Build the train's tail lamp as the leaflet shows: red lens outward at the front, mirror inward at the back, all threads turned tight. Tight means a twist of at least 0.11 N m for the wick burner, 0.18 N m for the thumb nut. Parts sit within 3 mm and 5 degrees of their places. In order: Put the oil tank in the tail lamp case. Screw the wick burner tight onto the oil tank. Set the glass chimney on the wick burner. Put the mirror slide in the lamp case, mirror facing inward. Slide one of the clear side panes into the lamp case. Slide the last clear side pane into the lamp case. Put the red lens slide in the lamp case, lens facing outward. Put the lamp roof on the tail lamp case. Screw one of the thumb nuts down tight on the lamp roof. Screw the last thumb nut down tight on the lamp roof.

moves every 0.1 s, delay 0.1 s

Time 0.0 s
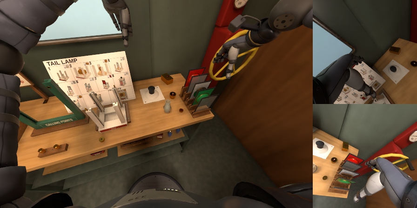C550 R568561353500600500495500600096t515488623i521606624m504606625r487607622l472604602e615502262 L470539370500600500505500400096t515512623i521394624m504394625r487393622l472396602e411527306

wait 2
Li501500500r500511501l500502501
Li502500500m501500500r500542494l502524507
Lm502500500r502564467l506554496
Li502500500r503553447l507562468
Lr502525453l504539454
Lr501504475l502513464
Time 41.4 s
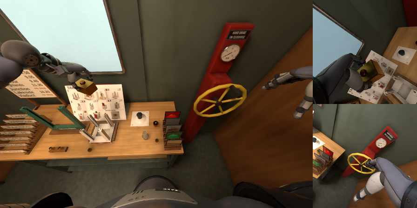C550 R596561307500600500495500600096t515488623i521606624m504606625r487607622l472604602e636568240 L407584352486599506463500407050t515486625i524421626m507421625r490457556l478458551e364553260

L485545477500491500500
L491551486499491500500
L495554492499491500500
L496554494500491501500
L497554495500491501500
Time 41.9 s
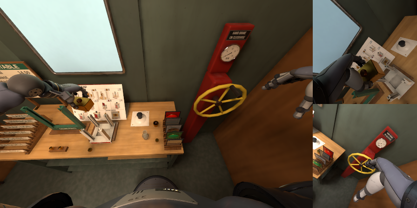C550 R596561307500600500495500600096t515488623i521606624m504606625r487607622l472604602e636568240 L400606341485599503479500402050t516486625i523421626m506421625r490457556l478458551e361556247

L498554496500491500500e501507508
L499554497500491500500
L500553498500491500500
L500554499500491500500t501463490i499518497
L500551500500492500500
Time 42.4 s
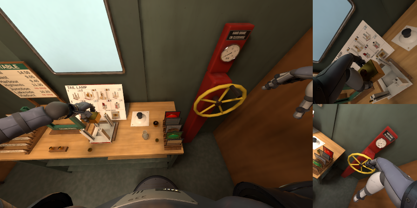C550 R596561307500600500495500600096t515488623i521606624m504606625r487607622l472604602e636568240 L399636339484599500496499400050t517486625i523421626m506421625r490457556l478458551e362562251

L501548499
L500545499
L500544499e508518513
L500542500e509519513
L501537500e509518511
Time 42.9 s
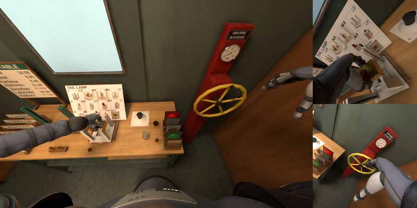C550 R596561307500600500495500600096t515488623i521606624m504606625r487607622l472604602e636568240 L399663339484599499503499400050t516486625i523421626m506421625r490457556l478458551e366572259

L501529499
L500515499
hold
L500498500
hold
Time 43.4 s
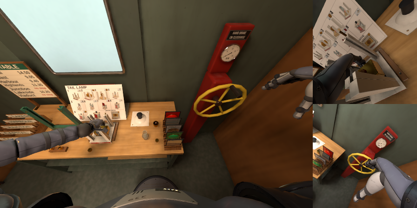C550 R596561307500600500495500600096t515488623i521606624m504606625r487607622l472604602e636568240 L399676339484599499503499400050t516486625i523421626m506421625r490457556l478458551e369579262

hold
hold
L500500500
L499502499t501463490
L498503499
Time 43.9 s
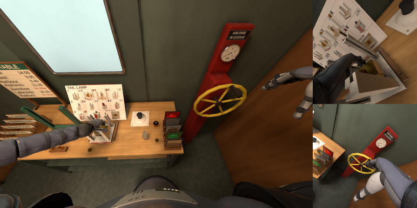C550 R596561307500600500495500600096t515488623i521606624m504606625r487607622l472604602e636568240 L399676339484599499503499400050t516486625i523421626m506421625r490457556l478458551e369579263

L498504499501499500500
L499505500
L500505500500500500500
L501504500
L501504500
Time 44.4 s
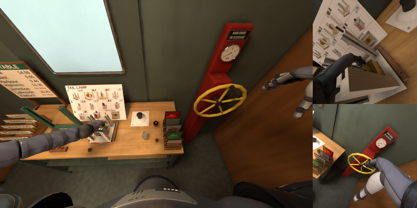C550 R596561307500600500495500600096t515488623i521606624m504606625r487607622l472604602e636568240 L398679339484599499504500400050t515486625i523421626m506421625r490457556l478458551e370581263

L500504500
L500504500
L500505500
L500504500
hold
